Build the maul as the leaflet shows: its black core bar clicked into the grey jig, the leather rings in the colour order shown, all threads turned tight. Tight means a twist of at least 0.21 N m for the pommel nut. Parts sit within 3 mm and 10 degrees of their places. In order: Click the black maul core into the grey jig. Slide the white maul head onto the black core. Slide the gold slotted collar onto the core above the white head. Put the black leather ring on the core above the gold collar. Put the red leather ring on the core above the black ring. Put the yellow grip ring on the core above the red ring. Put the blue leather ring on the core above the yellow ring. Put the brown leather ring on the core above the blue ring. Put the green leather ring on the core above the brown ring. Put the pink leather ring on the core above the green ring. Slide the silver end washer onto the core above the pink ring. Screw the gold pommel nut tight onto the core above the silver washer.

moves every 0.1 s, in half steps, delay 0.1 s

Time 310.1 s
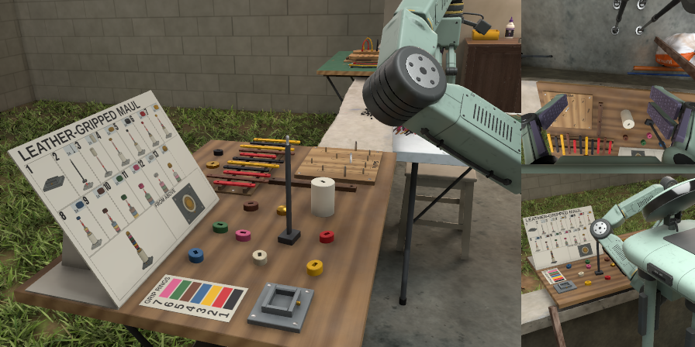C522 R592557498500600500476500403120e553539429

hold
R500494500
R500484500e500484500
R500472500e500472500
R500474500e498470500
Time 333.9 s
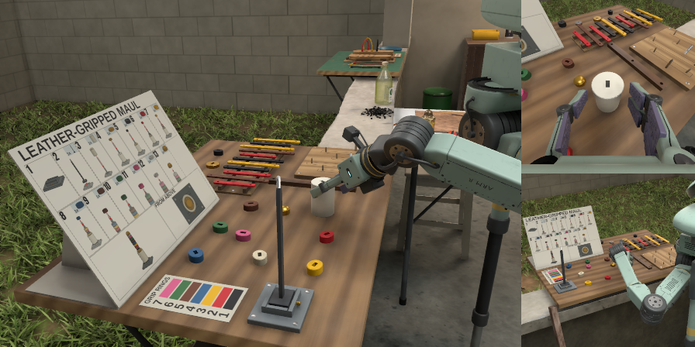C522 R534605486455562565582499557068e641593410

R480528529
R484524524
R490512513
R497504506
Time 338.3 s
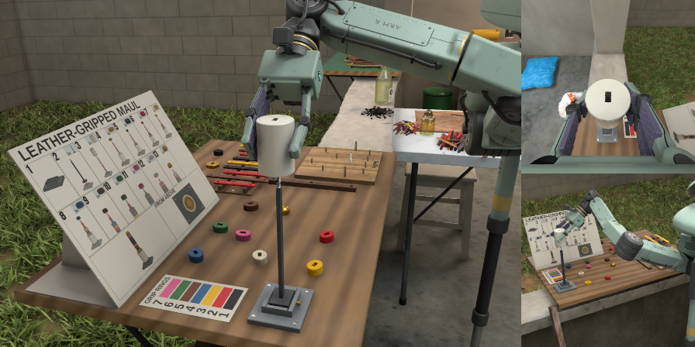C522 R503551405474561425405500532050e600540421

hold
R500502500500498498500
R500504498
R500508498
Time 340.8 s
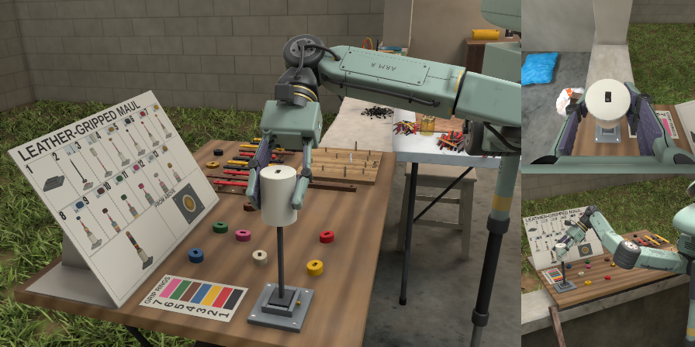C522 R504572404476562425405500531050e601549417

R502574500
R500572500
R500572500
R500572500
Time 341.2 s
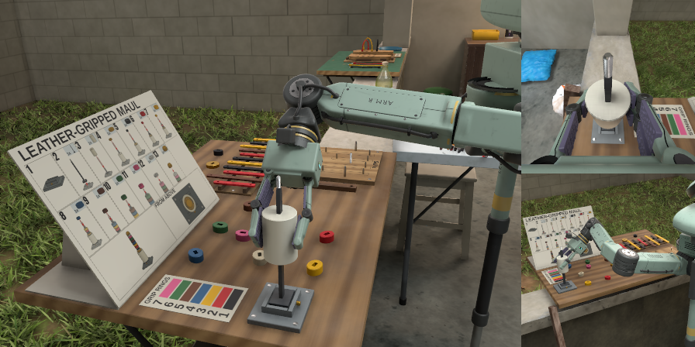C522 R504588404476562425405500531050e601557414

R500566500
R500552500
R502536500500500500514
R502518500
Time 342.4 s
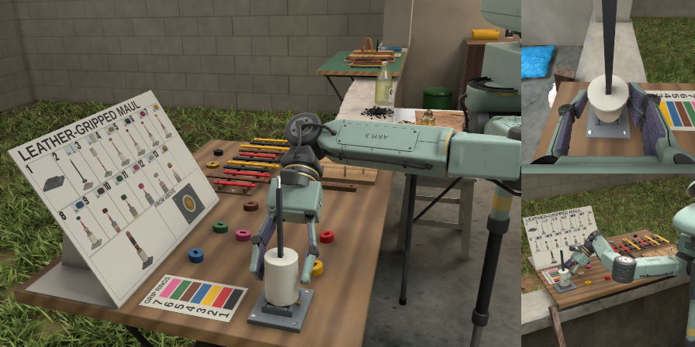C522 R505603409476562425405500531064e600562413

R514482599504502499500e468450526
R499490607507504497500e451460531
R482496607511504496500
R470502607513504494497
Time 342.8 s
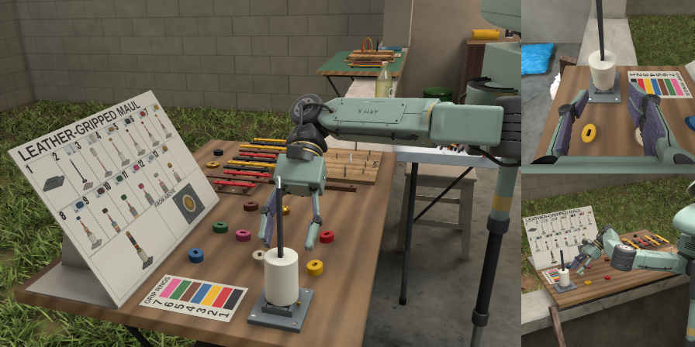C522 R508600428475563427405500532064e594552418

R464504606513504494500e423490543
R464506606513504496500e430474550
R467504604513506496500e434482551
R466504606513506496500
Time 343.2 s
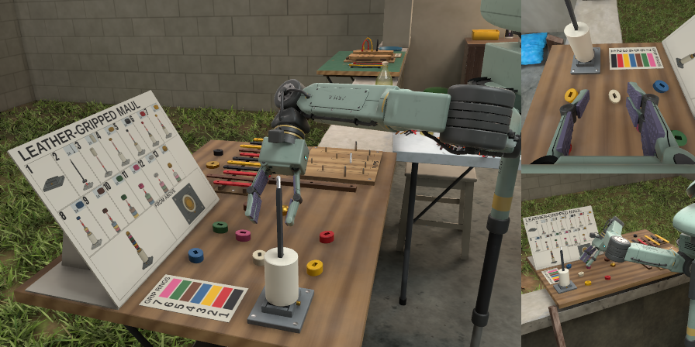C522 R501600451475570433406501535061e579550427

R464506606513506496500
R467506602513506496500
R467504602513506496497e445494561
R467502604513506496500e449482569
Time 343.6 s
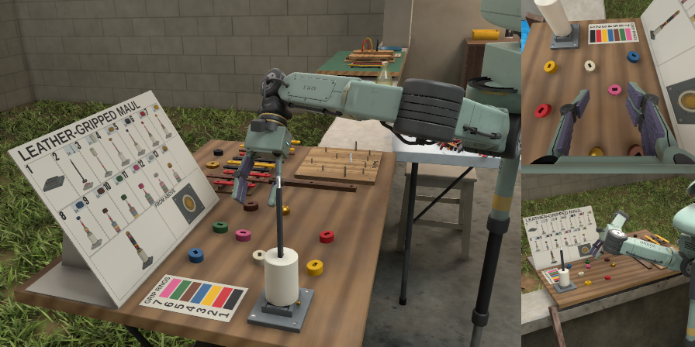C522 R494601473475577441408500539061e565551438

R467502604511506496500e451488570
R467504604513506494500e450508567
R467504604513506494500
R467506604513506496500
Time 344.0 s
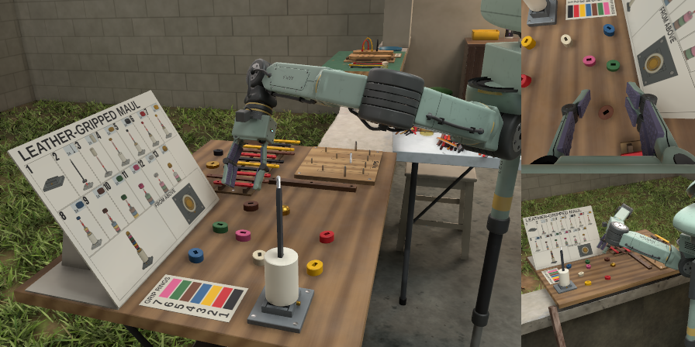C522 R487602495477583449409501543058e553549453

R468506607513506496500
R467504604513506496500
R467504602511506496500
R467504602511506496497
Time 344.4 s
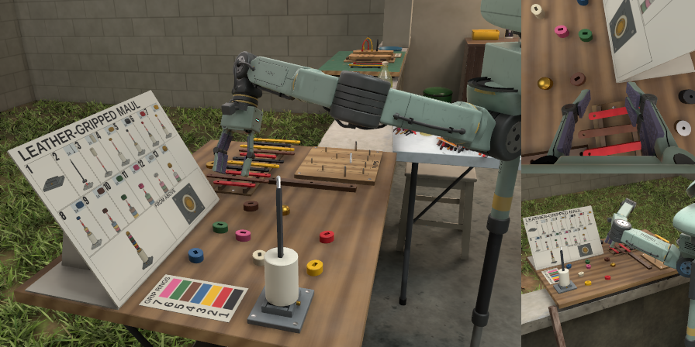C522 R480603518479588457411501546058e544553470

R467504604511506496500
R467504604513506496497
R467504604513506496500
R467504602511506496500
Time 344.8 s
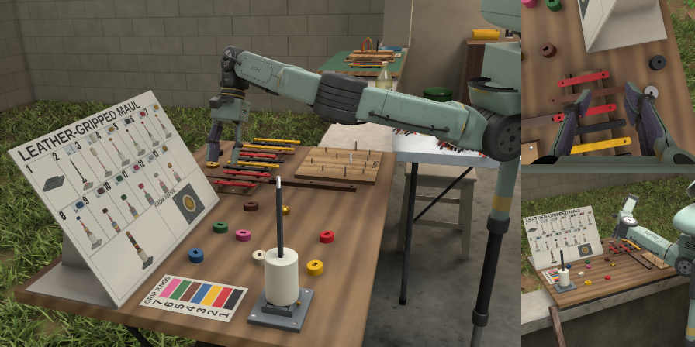C522 R473604540481592465413501549054e539556490

R467504598511506496500
R470504593511506496500
R475504573508504497500
R483502550
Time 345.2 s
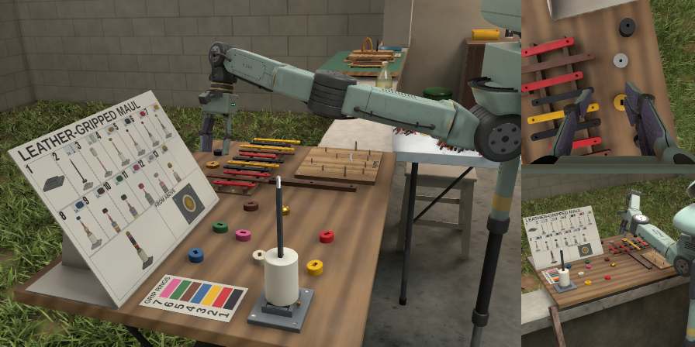C522 R466605561485595474415501553054e539560515

R488498525502502502500
hold
hold
hold
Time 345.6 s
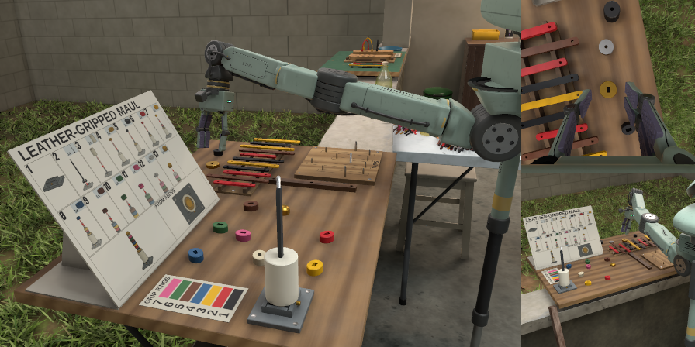C522 R464605568485596476416501554054e542561527

hold
hold
hold
R500512498
R500526498
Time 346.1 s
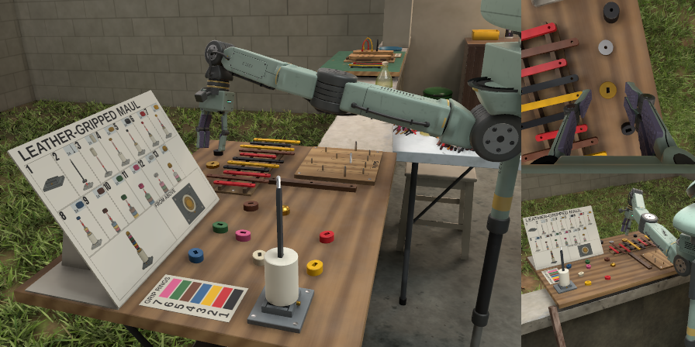C522 R463605568485596476416500554054e541561526

R500538498500498500500
R500540500
R500536500
R500528500
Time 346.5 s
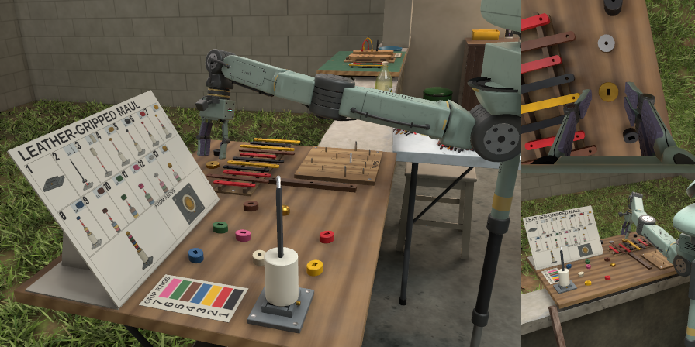C522 R464612568485596475415500553054e540564523

R500516500
R500504500
hold
R500498500502500500472
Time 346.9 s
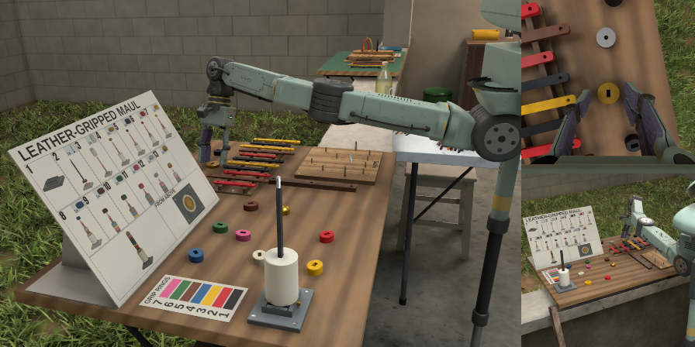C522 R464616568485596475415500553054e539566522

hold
R500500500
hold
hold
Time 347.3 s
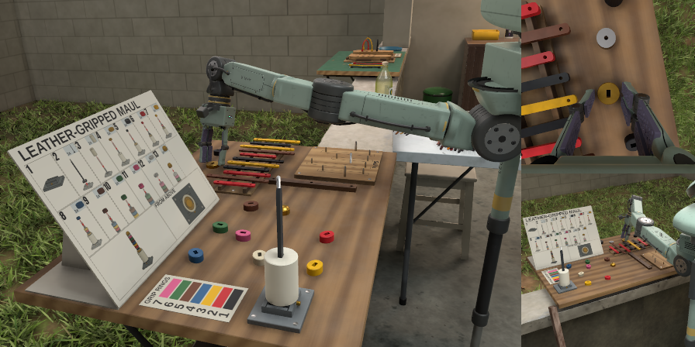C522 R464615568485596476415500553040e539566521

hold
hold
hold
hold
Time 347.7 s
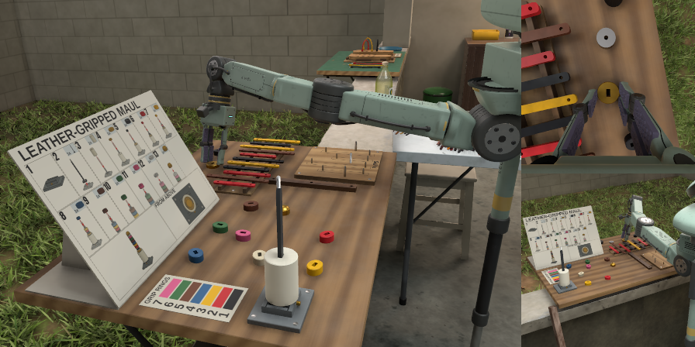C522 R464615568485596476415500553032e539566522

hold
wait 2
R500502500
hold
hold
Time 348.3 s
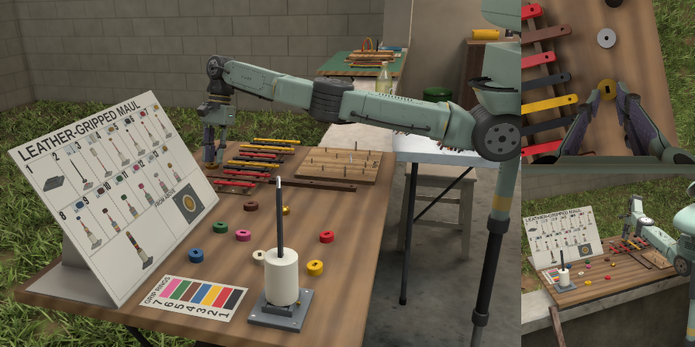C522 R464615568485596476415500553026e539565522

hold
hold
R498498500500500500505
R498496500500498500521
R498494498500492500500
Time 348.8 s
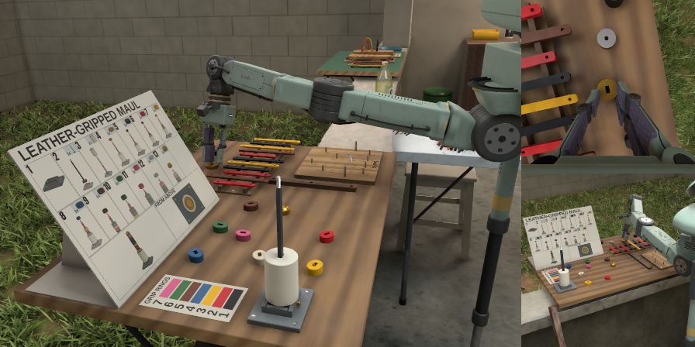C522 R464614568485596476415500553029e539565522

R497494495500484500500
R495496493500478500500
R497500493500476500500
R499500496498484500500
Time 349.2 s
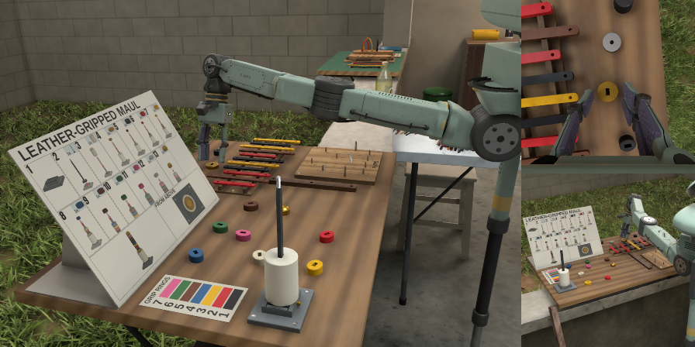C522 R463614567488596475409500542047e541566526

hold
hold
hold
R498510498
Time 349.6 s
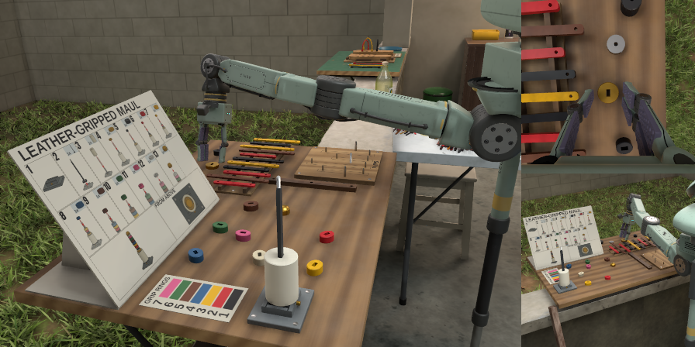C522 R463614567490596473407500538047e542566530

R498518498500498500485
hold
hold
hold
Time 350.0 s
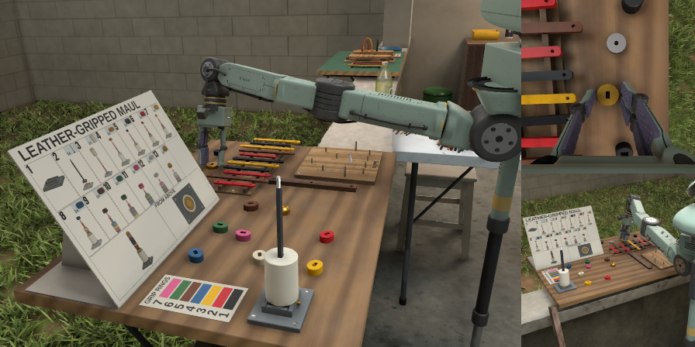C522 R463616566490596473407500537038e542567530

R500502500
hold
R500502500502500500494
hold
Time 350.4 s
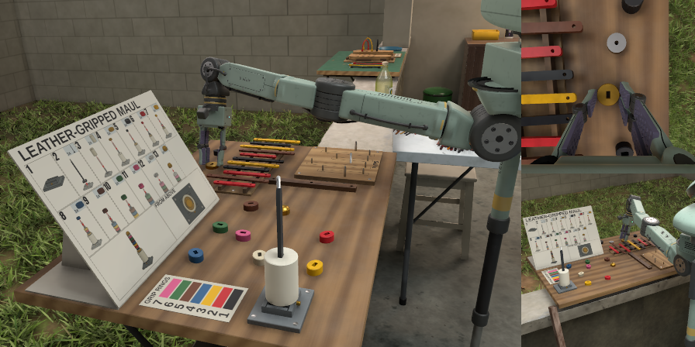C522 R463616566490596473407500537037e542567530

R500502500500500500500
hold
hold
hold
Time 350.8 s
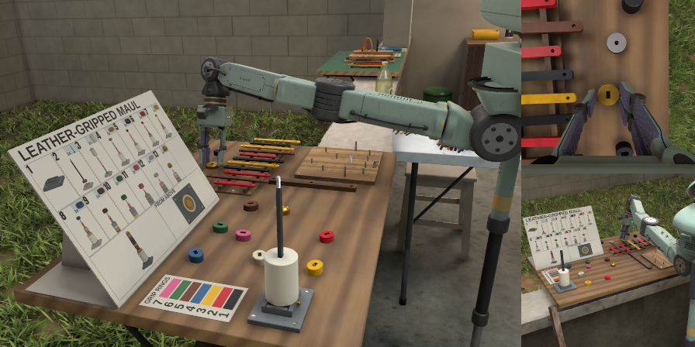C522 R463616566490596474407500537036e541567529

hold
R500480498
R501458492
R509438469
R517434442
R521444414
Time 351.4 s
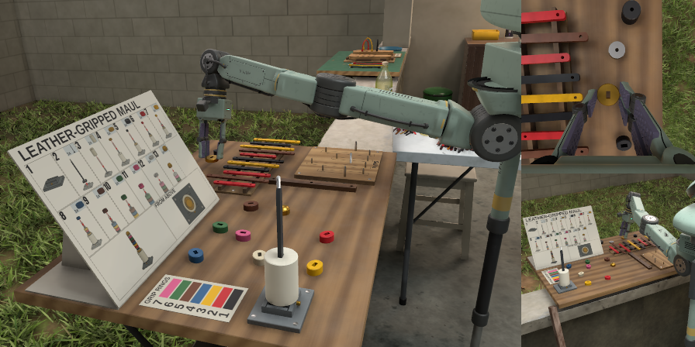C522 R464608564489596473407500537036e541563525

R524456402500498498500
R527462395
R527462397
R527464397500498498500
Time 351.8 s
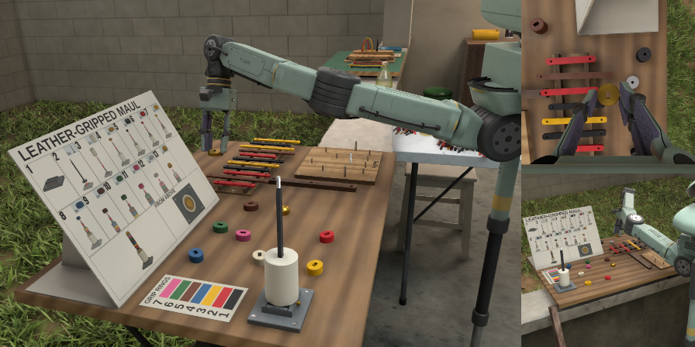C522 R468598544489596474407499536036e538555498

R527462395
R527462399
R527464397
R527464397
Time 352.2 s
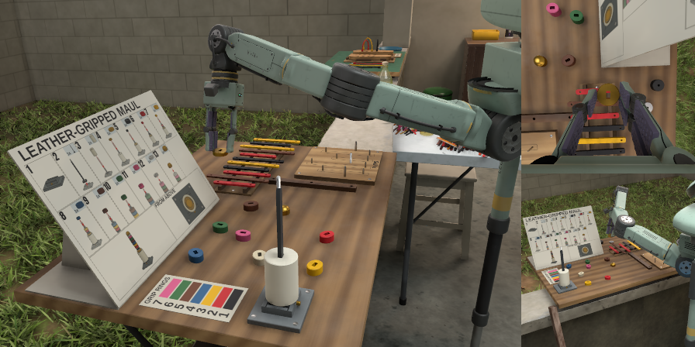C522 R474590523489596474407499536036e543550476

R527462397
R527462399500498498500e539488429
R525464399
R526464395
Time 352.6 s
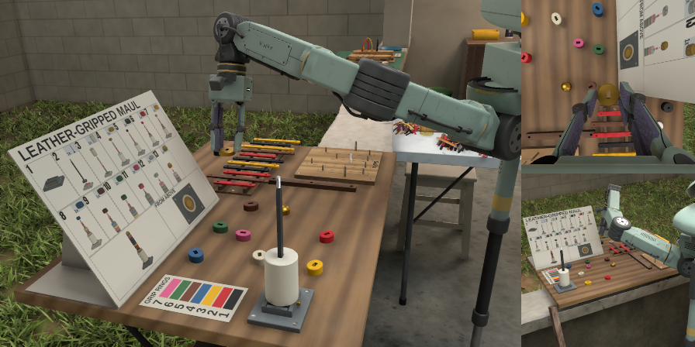C522 R480582501489596474406499535036e552546458

R527464399498498500500
R527462399
R527462399
R527464399
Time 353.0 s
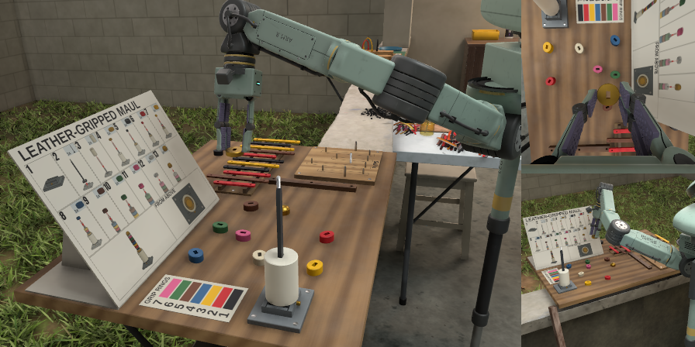C522 R486575479490596473406499535036e562543445

R527466399
R527462397500498500500
R527462401
R525464401e536496473
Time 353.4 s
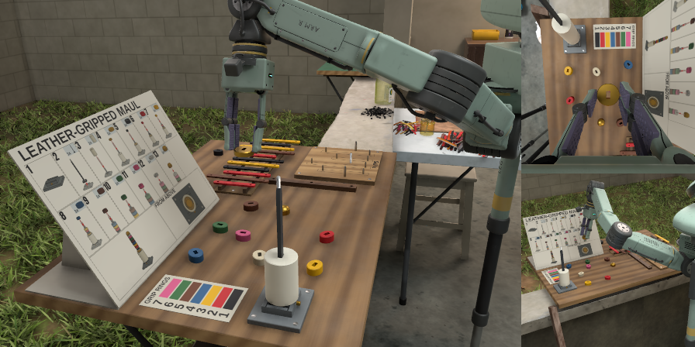C522 R492567457490596474406499534036e573541436

R525466399498498498500
R527466401
R527466401
R524474406
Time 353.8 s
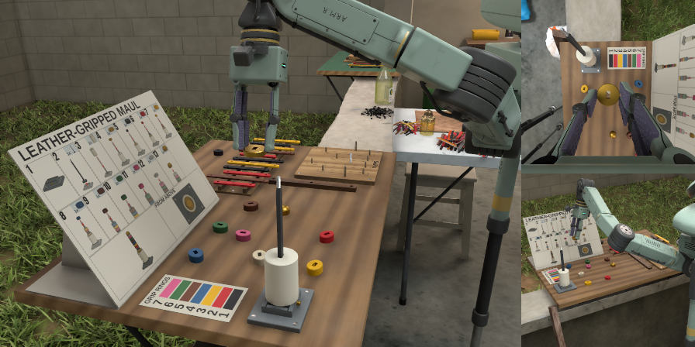C522 R497559436491596474406500533036e581539431

R523484414
R522492420498498502500
R519496428
R514506443
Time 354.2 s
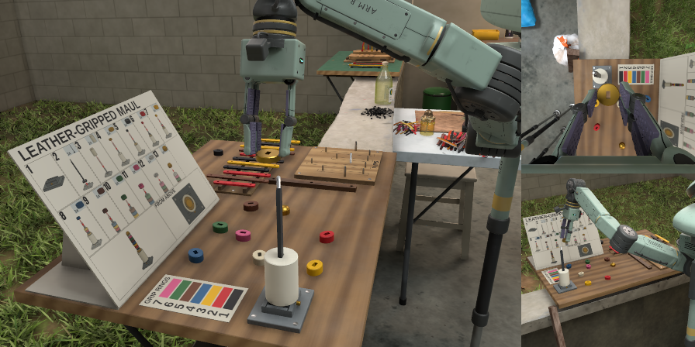C522 R502555417491596473405500533036e588539427

R510512459
R505510480
hold
R500500500
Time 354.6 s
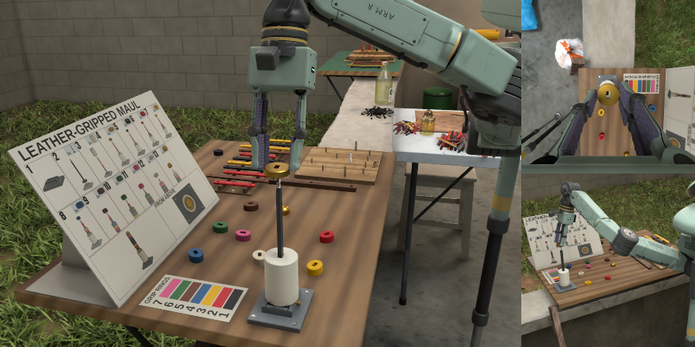C522 R504557408491596473405500532036e591540425

hold
hold
R502508500
R502516502
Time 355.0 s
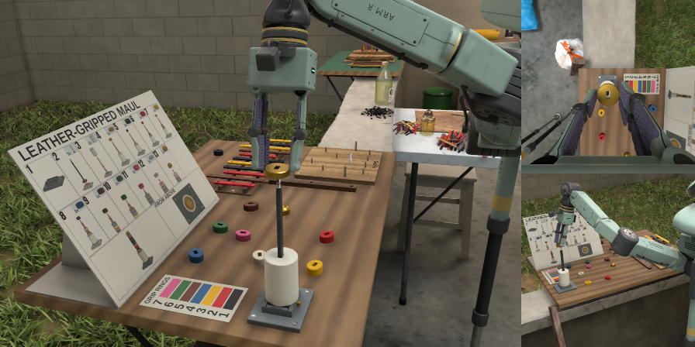C522 R504557408491596473405500532036e591540425

R502520500
R500520500502500498500
R500520500
R500518502
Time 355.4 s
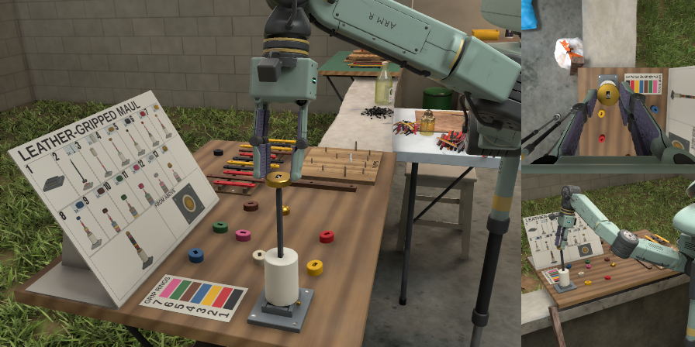C522 R505561408491596473405500532036e592542424

R500510500
hold
R500500500
hold
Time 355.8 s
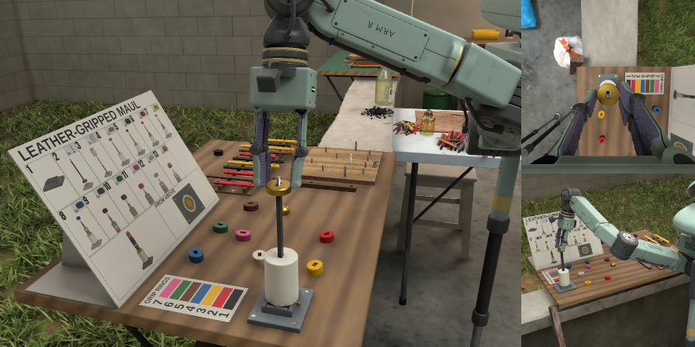C522 R505564408491596474405500532036e592543423

R500502500
R500514500
R500532500
R500550500
R500562500
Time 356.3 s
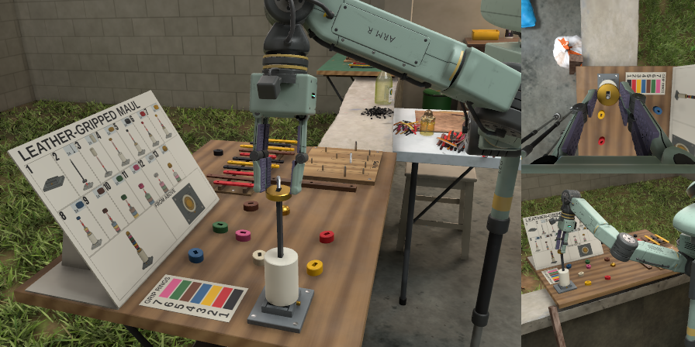C522 R505567408491596474405500532036e593545422

R500570500
R500570500e513542480
R500562500
R500556500e512520490
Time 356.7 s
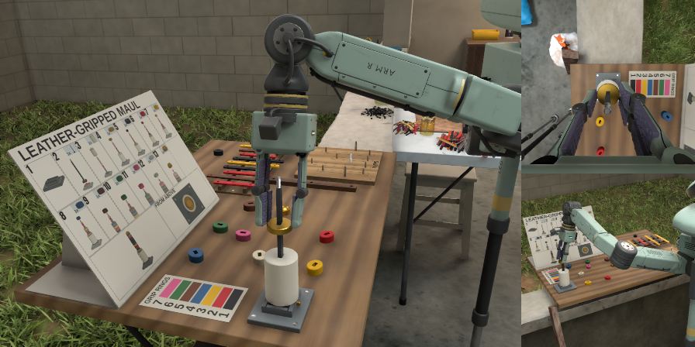C522 R505581408491596473405500532036e595552418

R500540500e513502496
R500526500500500500514e512496498
R500512500e506496499
hold
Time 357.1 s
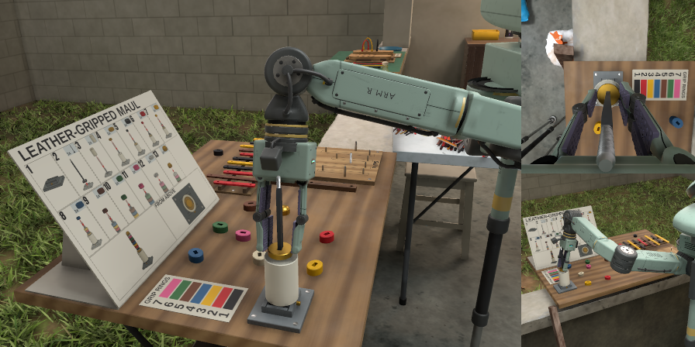C522 R505590408491596474405500532037e597554416

hold
hold
hold
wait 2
R507500521
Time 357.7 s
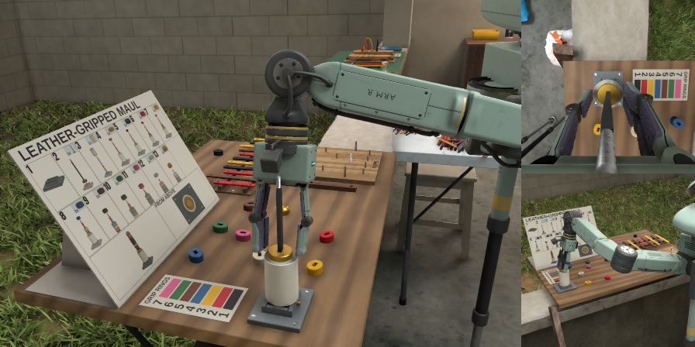C522 R505591408491596474405500532051e598554416

R514500544500500500506
R520498572500502500500
R519498592500506500500
R505502606500512500500
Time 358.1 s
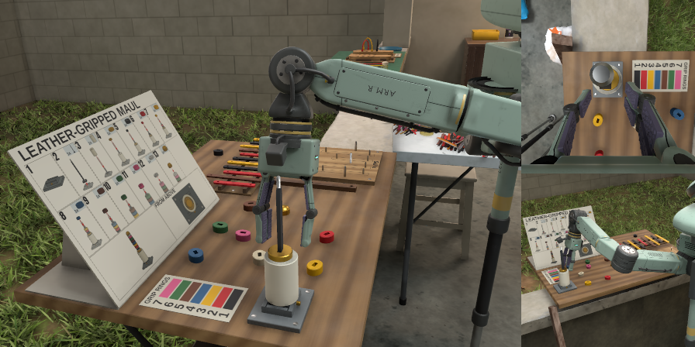C522 R507591416491596474406500533057e599553416

R486506609500520500500
R476508612500526500500
R472510611500528498500
R472510607502526498497
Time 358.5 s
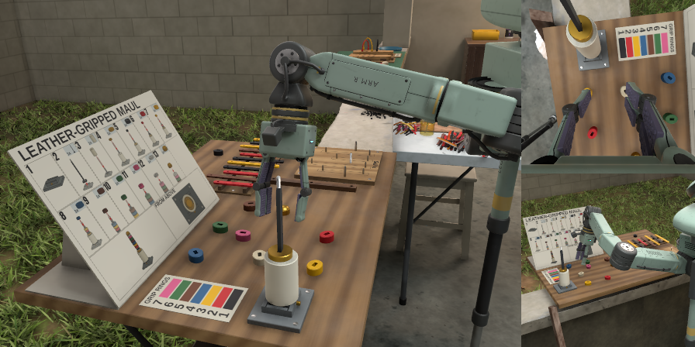C522 R506592439487596474411500545057e594552418

R470510609502528500500
R470510609502528500497
R472510609500528500497e439508533
R472510609500528500500
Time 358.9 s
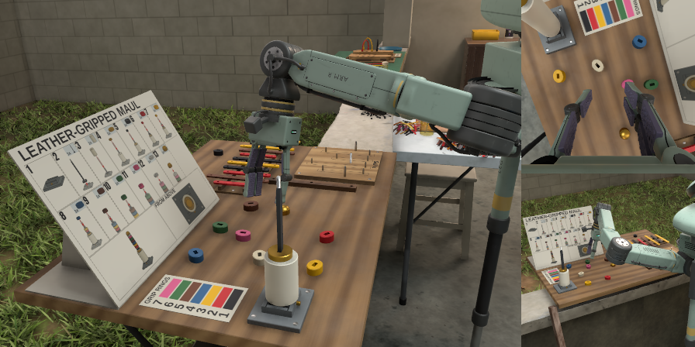C522 R500594462483596478422501562053e582551424

R470510609502528500500
R470510607502526500500
R472510609500528502500
R472508609500528502500
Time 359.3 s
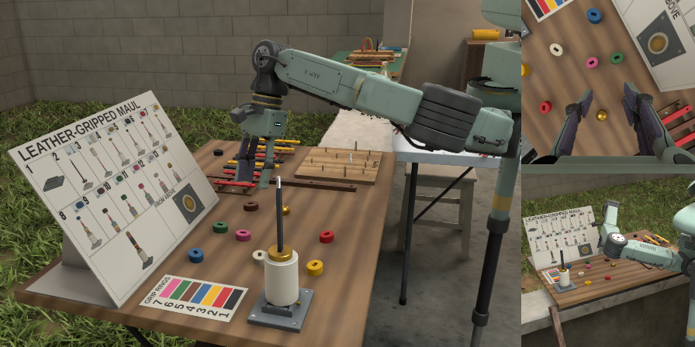C522 R493596486479596482436501577051e569552433

R472508607502528500496
R472510607502526500500
R472510609502528500496
R470510611500528502500
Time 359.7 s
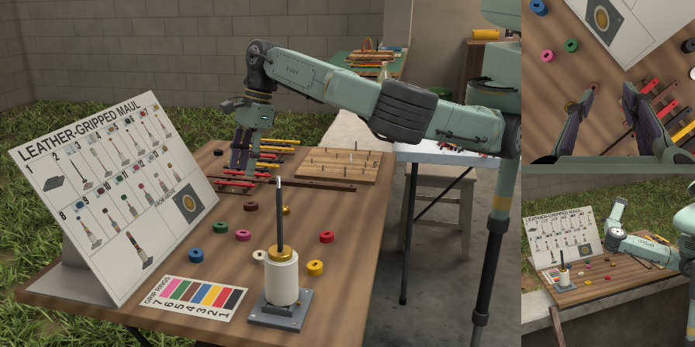C522 R487598509476596486452501588046e557553446

R470510607500528502500
R472510607502528502500
R472510609502528500500e460518579
R472510607500526500497
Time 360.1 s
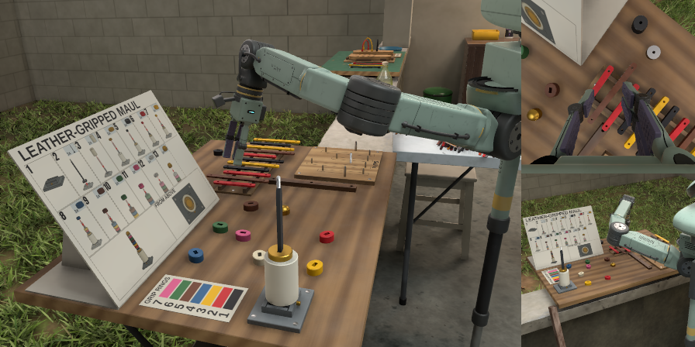C522 R481600532473596492472501596046e546554463

R472510609500528502495
R472508607502528502500
R472508607502526502500
R470510607502528502500
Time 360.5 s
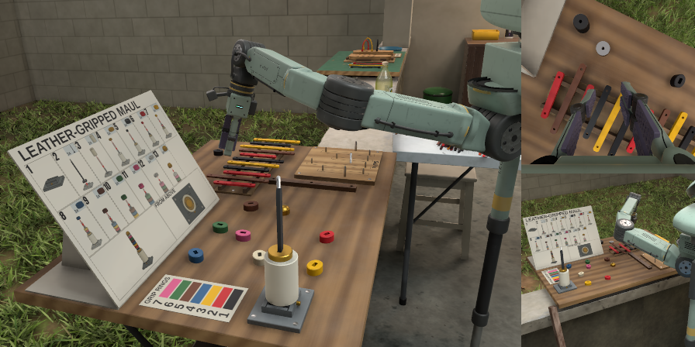C522 R475602556472596497492501600041e540557482

R470510609502528502500
R473510603502526500500
R476508596500524502497
R479508578500520502500
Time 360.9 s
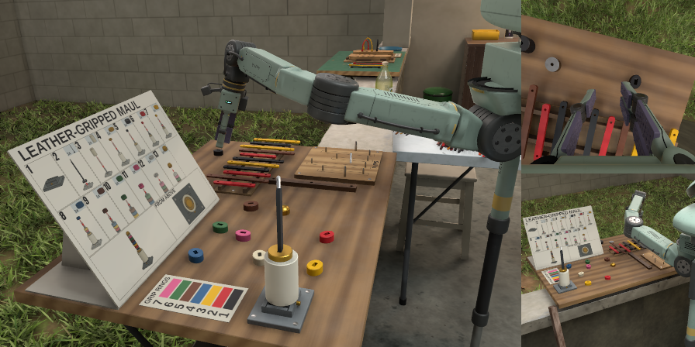C522 R469604578473596503511500599041e537560504

R484504552502514502500
R490502525
hold
hold
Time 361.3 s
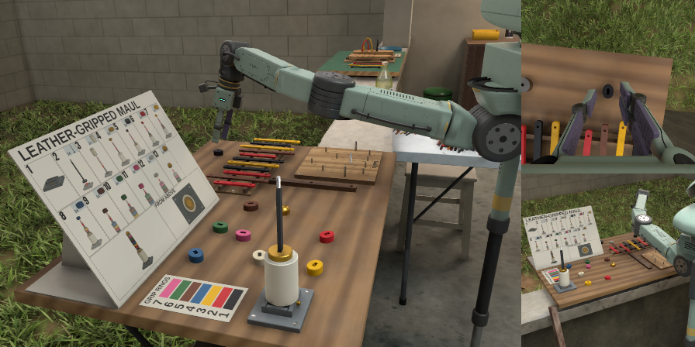C522 R466606591473596506522500597038e539562518

hold
hold
R500512500500502500500
R498524498500504500500
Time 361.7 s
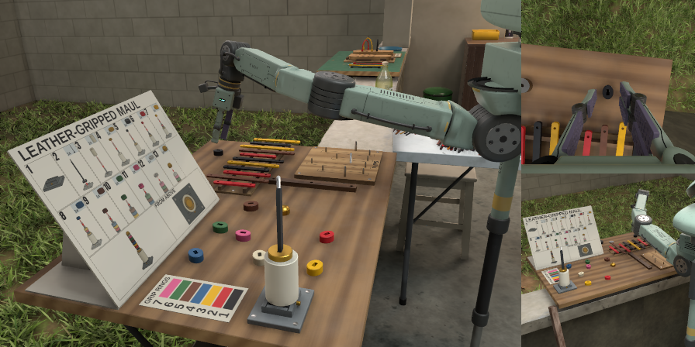C522 R466606591472596506522500598038e539562518

R498536498500506500500
R498538498
R500536498
R500528500
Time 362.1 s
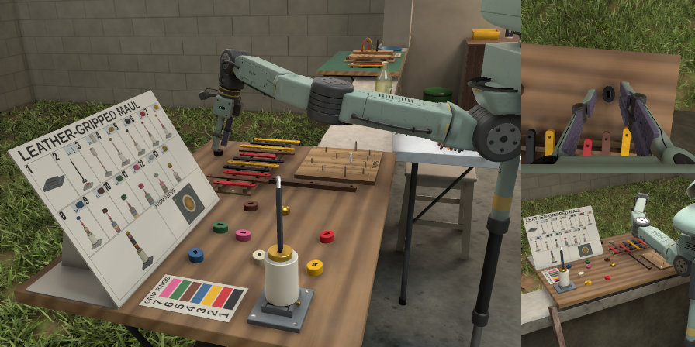C522 R465612590473596507525500597038e538565516

R500514500
hold
hold
R500502500500500500474
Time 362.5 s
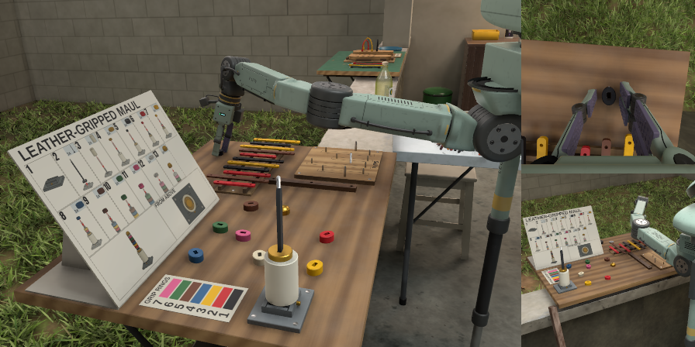C522 R466616590472596507525500597038e537567515

hold
hold
hold
hold
